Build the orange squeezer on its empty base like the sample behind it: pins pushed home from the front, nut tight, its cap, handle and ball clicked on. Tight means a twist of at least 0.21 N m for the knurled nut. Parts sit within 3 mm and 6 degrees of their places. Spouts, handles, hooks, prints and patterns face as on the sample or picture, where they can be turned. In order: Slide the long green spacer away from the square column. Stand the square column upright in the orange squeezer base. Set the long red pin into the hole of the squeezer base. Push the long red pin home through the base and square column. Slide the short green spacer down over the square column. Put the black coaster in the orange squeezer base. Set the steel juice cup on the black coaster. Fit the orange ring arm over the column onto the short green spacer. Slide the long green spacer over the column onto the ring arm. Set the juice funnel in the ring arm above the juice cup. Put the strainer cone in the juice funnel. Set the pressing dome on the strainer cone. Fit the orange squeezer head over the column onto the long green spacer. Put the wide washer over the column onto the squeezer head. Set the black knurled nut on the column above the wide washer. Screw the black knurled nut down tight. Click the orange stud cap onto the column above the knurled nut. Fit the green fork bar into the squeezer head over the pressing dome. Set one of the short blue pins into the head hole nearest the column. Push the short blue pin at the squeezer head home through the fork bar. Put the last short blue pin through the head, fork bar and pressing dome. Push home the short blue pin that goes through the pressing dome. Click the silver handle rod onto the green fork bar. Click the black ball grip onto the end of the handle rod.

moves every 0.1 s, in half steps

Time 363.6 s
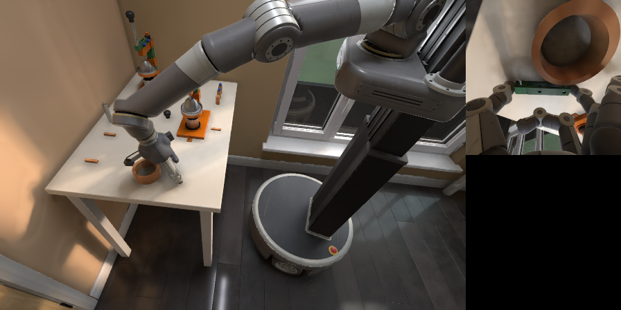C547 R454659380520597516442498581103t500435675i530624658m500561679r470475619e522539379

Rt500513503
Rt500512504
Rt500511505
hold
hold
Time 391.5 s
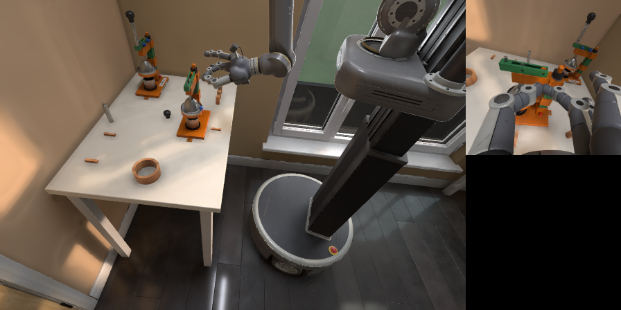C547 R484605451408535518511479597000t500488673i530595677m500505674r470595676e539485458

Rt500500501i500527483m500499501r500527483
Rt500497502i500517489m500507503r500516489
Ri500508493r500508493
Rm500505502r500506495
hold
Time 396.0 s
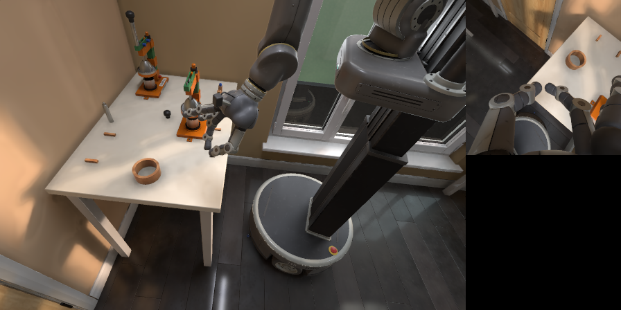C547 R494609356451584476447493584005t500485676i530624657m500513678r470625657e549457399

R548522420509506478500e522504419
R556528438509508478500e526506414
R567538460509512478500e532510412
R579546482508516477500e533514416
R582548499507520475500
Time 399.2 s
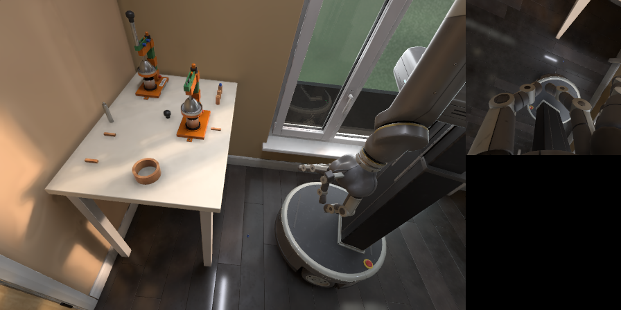C547 R578635333483598496476500597005t500485676i530624657m500513678r470625657e595469350

R504504499e500506500
R500512500e502512499
R498520501e502520499
R500526500e503526500
R502532499e501532502
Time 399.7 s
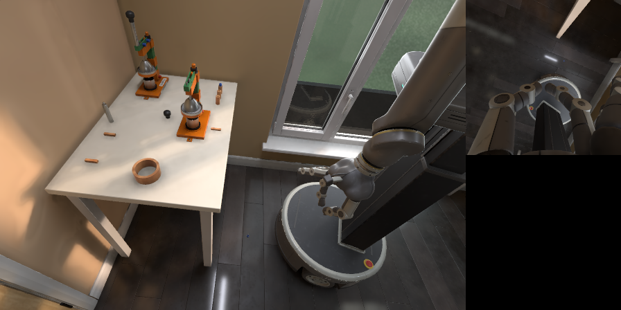C547 R579639333483598496476500597005t500485676i530624657m500513678r470625657e595473350

R500536500e501538502
R498542501e498542501
R500548500e494548499
R500554500e487554500
R500546500e493546500
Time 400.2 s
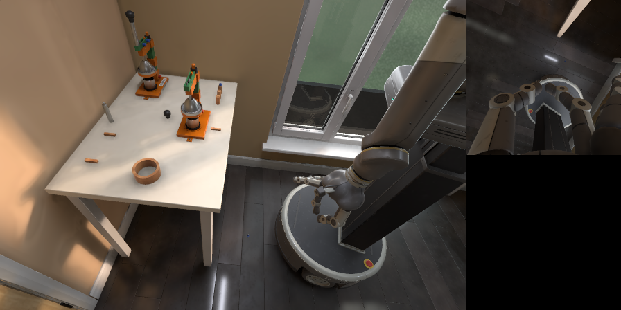C547 R579652333483598496476500597005t500485676i530624657m500513678r470625657e593486350

R500538500e501538502
R501538502e501540502
R501540502e500542500
R500538500e502538499
R500538500e500540500
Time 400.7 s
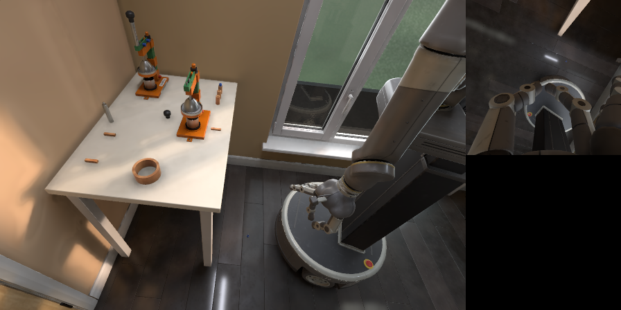C547 R579663333483598496476500597005t500485676i530624657m500513678r470625657e593497350

R500538500e500538500
R500536500e501538502
R500540500e500540500
R500540500e500540500
R500538500e501538502
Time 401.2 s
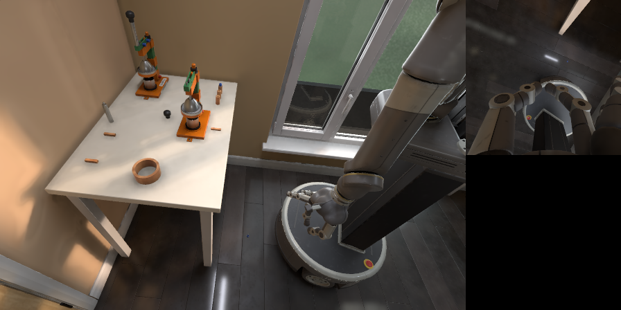C547 R579674333483598496476500597005t500485676i530624657m500513678r470625657e593508350

R500540500e500540500
R501542502e499542498
R500540500e500540500
R500538500e501538502
R500540500e498542501
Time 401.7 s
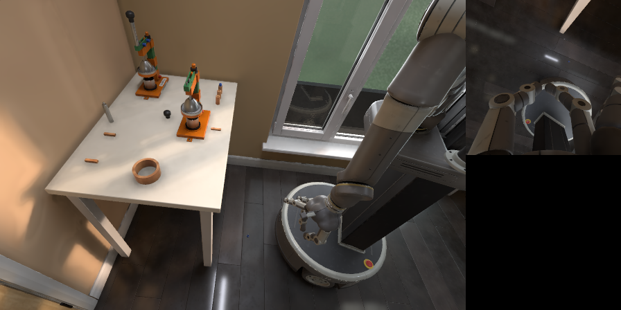C547 R579685333483598496476500597005t500485676i530624657m500513678r470625657e593519350

R500540500e498542501
R500540500e500540500
R500538500e502538499
R501538502e502538499
R500536500e503538500
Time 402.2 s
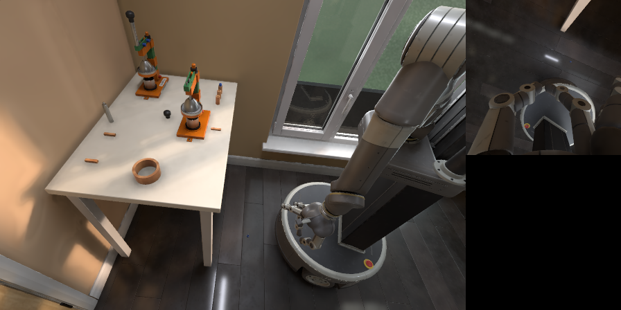C547 R579696333483598496476500597005t500485676i530624657m500513678r470625657e593530350

R500540500e500540500
R500540500e500540500
R500540500e500540500
R500540500e498540501
R500540500e498542501
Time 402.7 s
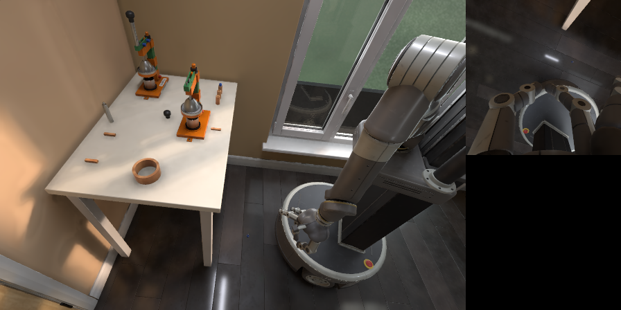C547 R579708333483598496476500597005t500485676i530624657m500513678r470625657e593542350

R500540500e500540500
R501538502e502538499
R501536502e502538499
R500538500e498538501
R500540500e498540501
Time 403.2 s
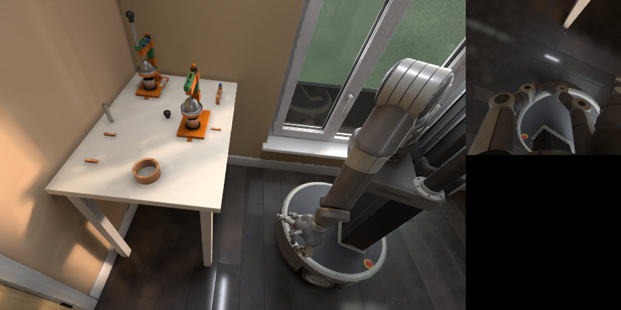C547 R579718333483598496476500597005t500485676i530624657m500513678r470625657e593552350

R500540500e500540500
R500538500e502538499
R500538500e500538500
R500536500e501538502
R500534500e506534501
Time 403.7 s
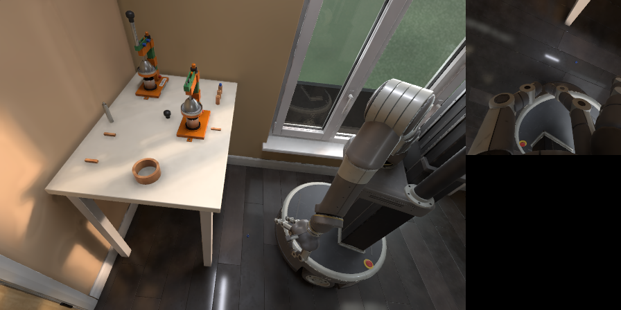C547 R579729333483598496476500597005t500485676i530624657m500513678r470625657e593563350

R500528500e512530499
R500522500e510522500
R500514500e504516499
R500508500e499510498
R500504500e497504500
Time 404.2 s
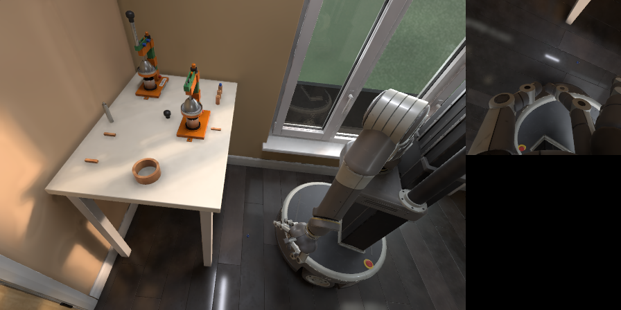C547 R579734333483598496476500597005t500485676i530624657m500513678r470625657e595568350

hold
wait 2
Rt500492504m500508503
Rt500469508m500531507
Rt500446507m500556505
Rt500437498m500563497
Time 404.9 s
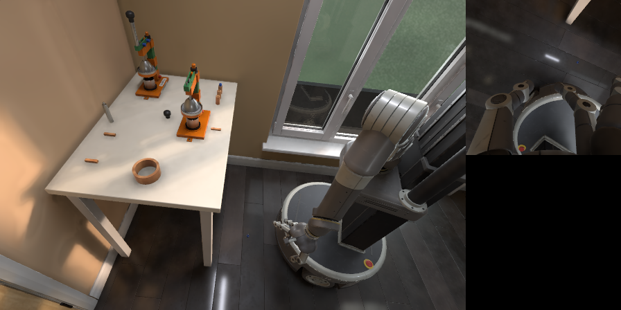C547 R579734333483598496476500597041t500468682i530624657m500532684r470625657e595569350

Rt500449493m500548493
Rt500469492
Rt500485495
hold
Rt500499498m500498499
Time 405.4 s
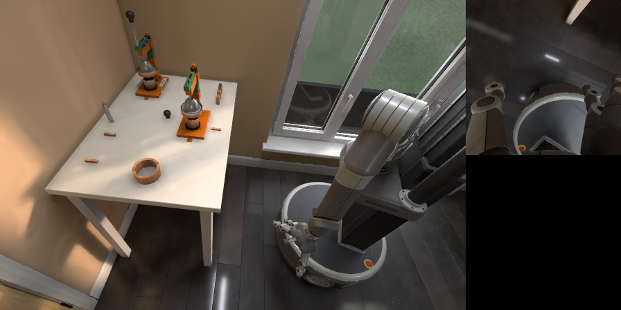C547 R579734333483598496476500597152t500409677i530624657m500590679r470625657e595569350

R498502507t500509499m500489499
R494502512500498500500t500510499m500489499
R490510517500496500500t500510499m500490499
R488518521500492500500t500509500m500489500
R486528528502486499500t500508500m500488500
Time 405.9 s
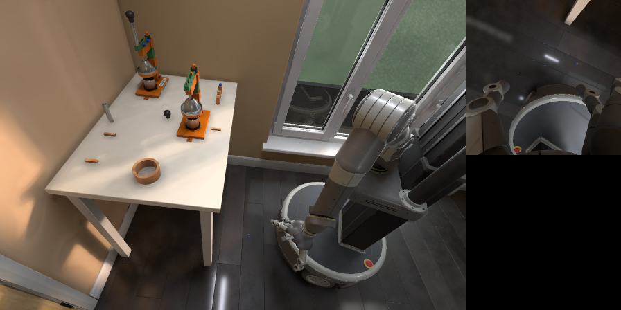C547 R577737336483598496473500596129t500422676i530624657m500575678r470625657e590571354

R484534532503480500500t500506500m500488500
R483542537504472499500t500506499m500488500
R481548541504464499500t500507499m500488500
R479550543504460499500t500508499m500488500
R479550543504458499500t500509500m500488500
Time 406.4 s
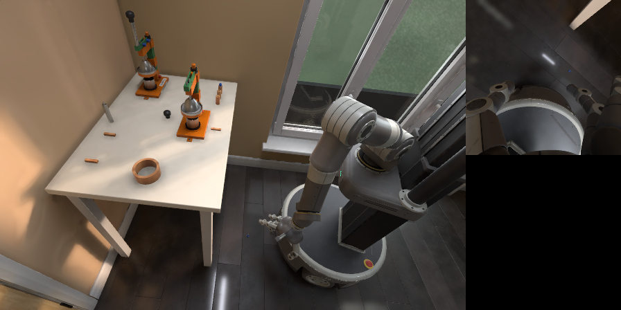C547 R573747345485599495449497586103t500431676i530624657m500557678r470625657e578582361

R481550541506458501500t500509500m500488495
R481550541506460501500t500509500m500488490
R480548540504460499500t500510500m500487483
R478548541504458499500t500510500m500488487
R481548541504458499500t500510500m500489493
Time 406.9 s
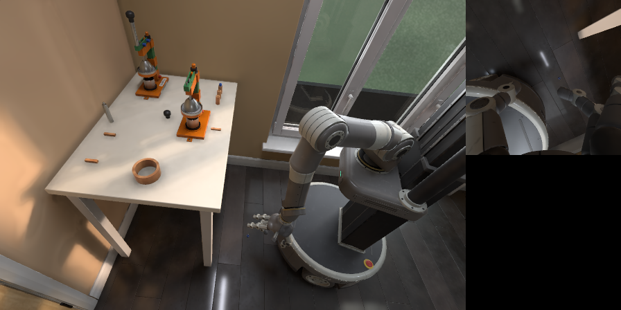C547 R567763358488599494417493555066t500445676i530624657m500534662r470625657e568596368

R481550541506460501500t500512492m500491498
R481548541506460501500t500512487
R481548539504458499500t500512484
R481548539504458499500t500511488
R480548540504460499500t500509494m500499500
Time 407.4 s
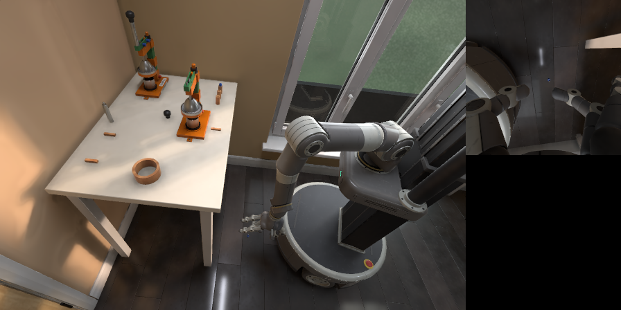C547 R562777369491599495402492517038t500464660i530624657m500525660r470625657e563609373

R481548539504460499500t500507498
R481550539504458499500t500505500
R483550537506458501500t500496502m500498499
R483550537504460499500t500503501m500499500
R484552532504460499500t500503500m500500501
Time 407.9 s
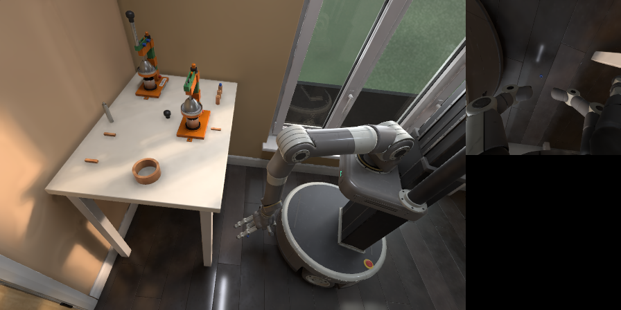C547 R557791380494600496403493476032t500469658i530624657m500524660r470625657e559623379

R484552532504458499500m500501500
R487554530504458499500
R487556527503460498500
R488558521503460498500
R490558517504458499500
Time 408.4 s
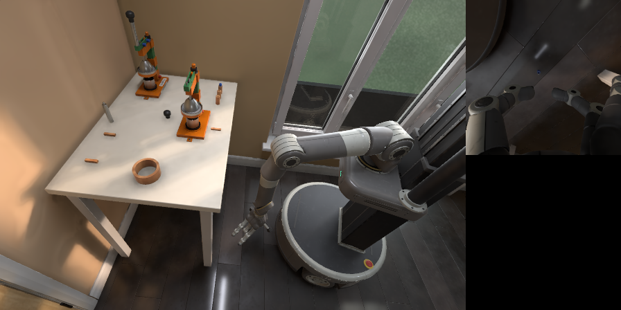C547 R553805387497600498418496443029t500473658i530624657m500525660r470625657e559638386

R494564509504462499500
R496568505503468498500
R500566503502476499500
R500562500500482500500
R499554498500490500500
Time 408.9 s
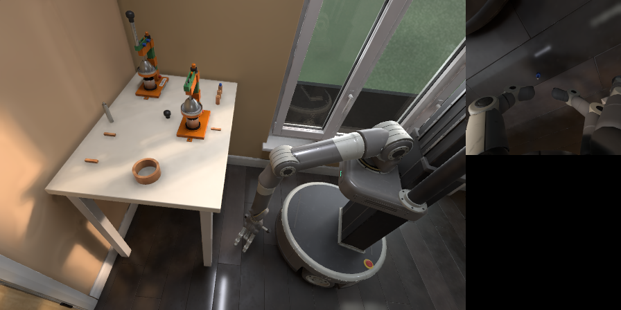C547 R552824389500600500441500420029t500473658i530624657m500525660r470625657e562657390

R498544501
R500526500
hold
R499500498
hold
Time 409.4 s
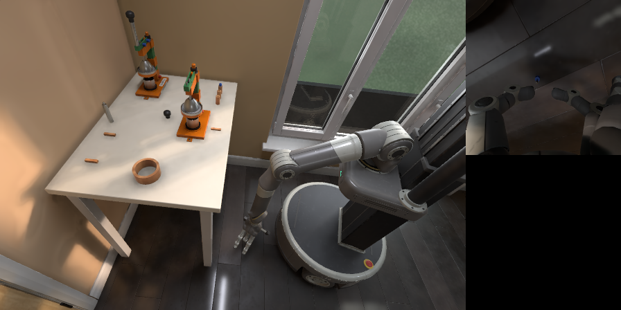C547 R552831389500600500441500419029t500473658i530624657m500525660r470625657e564663391

R500500500
hold
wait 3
R498516494
R496532488
R498540487
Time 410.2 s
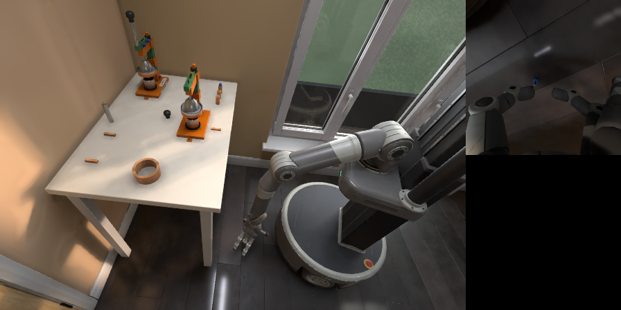C547 R552834388500600500441500419029t500473658i530624657m500525660r470625657e565667392

R498528491
hold
R499500498
hold
hold
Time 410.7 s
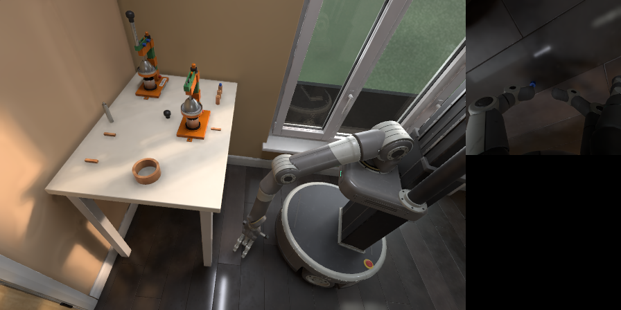C547 R551838386500600500441500419029t500473658i530624657m500525660r470625657e567671392

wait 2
R498498501e496498498
Re492498496
Re490496493
Re488498491
Re487496490
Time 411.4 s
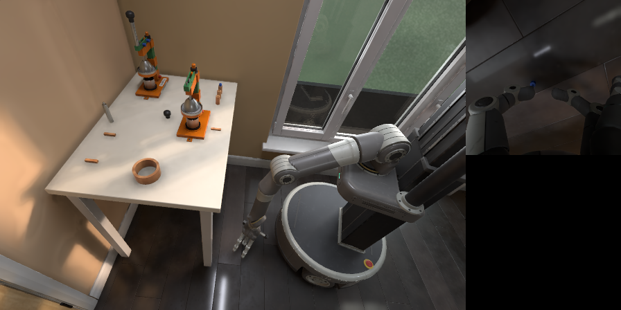C547 R551838387499600500441499419029t500473658i530624657m500525660r470625657e565671391

R502498499e486496488
Re486496488
Re487498490
Re487498490
Re490500490
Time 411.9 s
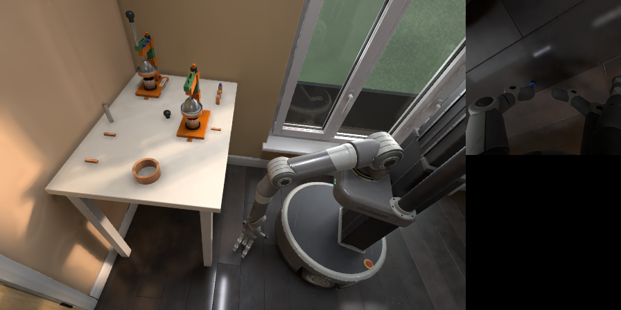C547 R551838386499600500441499419029t500473658i530624657m500525660r470625657e562670387

Re491500492
Re492500493
Re492500496
Re493500498
R500500500e495500496
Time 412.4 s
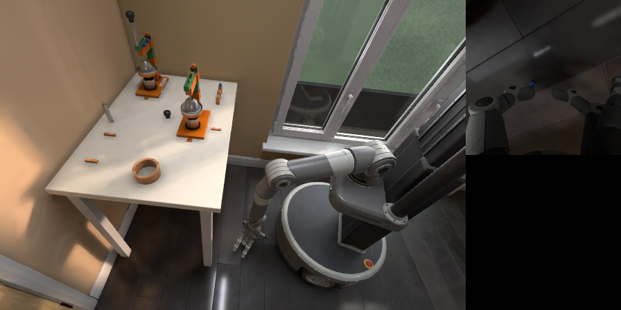C547 R551838386500600500441500419029t500473658i530624657m500525660r470625657e560670385

Re495500496
R500502500e496504501
Re497502502
hold
Re498502501
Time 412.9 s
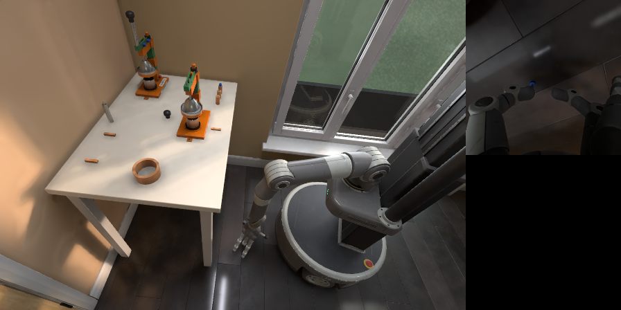C547 R551838386500600500441500419029t500473658i530624657m500525660r470625657e559670384

R500502500
Re500502500
hold
hold
hold
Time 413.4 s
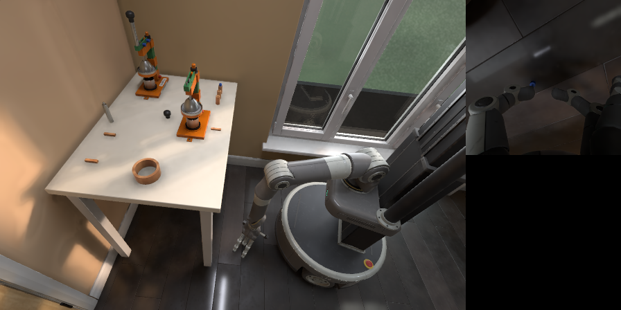C547 R551838386500600500441500419029t500473658i530624657m500525660r470625657e559670384

hold
R500514497
R501528494
R501536494
R498534494
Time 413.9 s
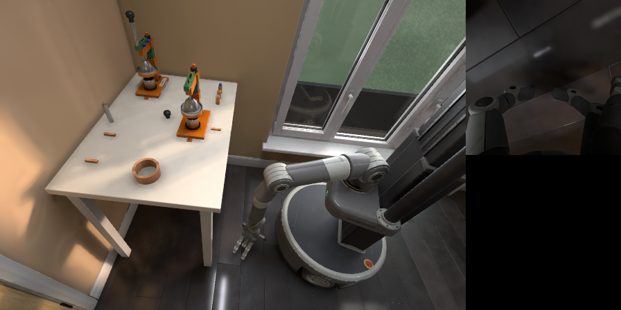C547 R551844385500600500441500419029t500473658i530624657m500525660r470625657e559675384

R499532498
R500526500
R495516504
R491510504
R491504504
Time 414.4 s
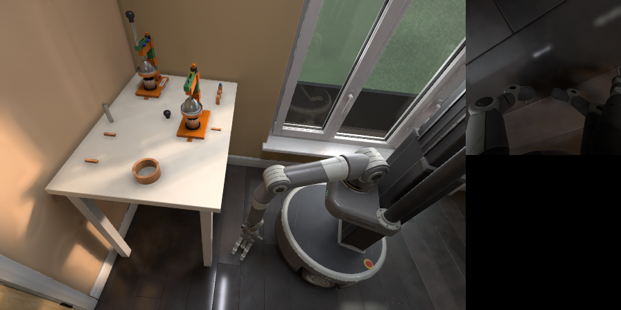C547 R550849386500600500441500419029t500473658i530624657m500525660r470625657e560681386

R494502505
R492500506
R492500506
R494500505
R494500505
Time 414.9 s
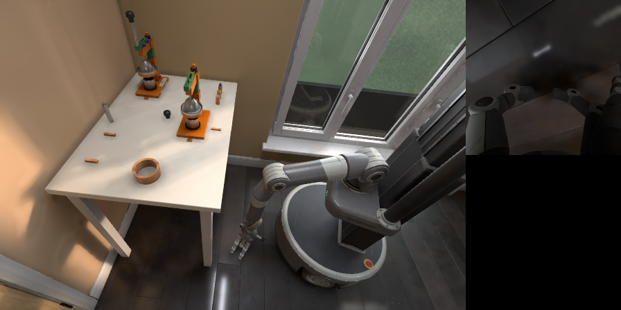C547 R548849387500600500441500419029t500473658i530624657m500525660r470625657e559682389

R494500505
R494500505
R494500505
R492500506
R492500506
